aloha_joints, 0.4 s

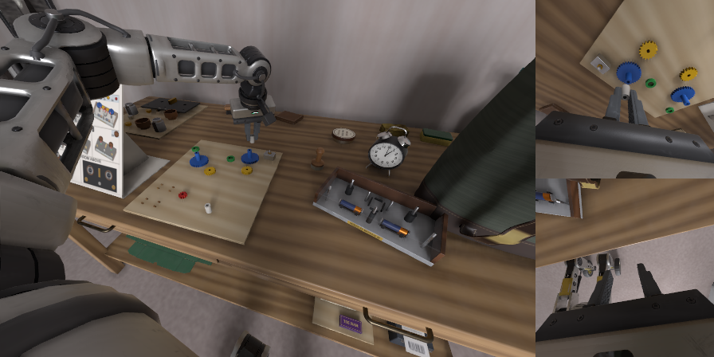R joints 129 73 -109 125 109 -98 42, 329 -290 946, 0 0 -100, 16 -99 0, 44. L joints 113 43 -119 80 -89 77 78, 565 323 888, 23 21 -95, -68 73 0, 13. Torso joints 292. Base. Head 27 41. Camera 115 38 1173, 67 34 -66, 45 -89 0
[1.972, 0.748, -2.075, 1.401, -1.556, 1.337, 1.366, 0.12, 2.244, 1.267, -1.909, 2.173, 1.908, -1.717, 0.736, 0.40, 0.292, 0.000, 0.000, 0.000, 0.471, 0.715]

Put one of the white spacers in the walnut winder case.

[1.966, 0.562, -2.046, 1.450, -1.519, 1.349, 1.549, 0.09, 2.245, 1.268, -1.908, 2.173, 1.909, -1.718, 0.736, 0.40, 0.291, 0.000, 0.000, 0.000, 0.469, 0.715]
